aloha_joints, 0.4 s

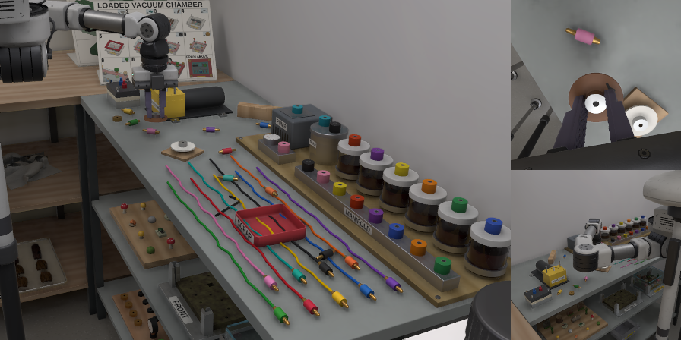R joints -74 93 87 133 86 90 -131, 587 45 85, 0 -1 -100, 95 -30 0, 22. Torso joints 655. Base. Camera -174 -1436 680, 54 73 -41, 82 -58 5
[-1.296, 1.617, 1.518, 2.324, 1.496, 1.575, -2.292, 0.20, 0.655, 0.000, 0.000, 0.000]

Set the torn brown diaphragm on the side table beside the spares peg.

[-1.294, 1.552, 1.679, 2.325, 1.657, 1.499, -2.200, 0.15, 0.655, 0.000, 0.000, 0.000]
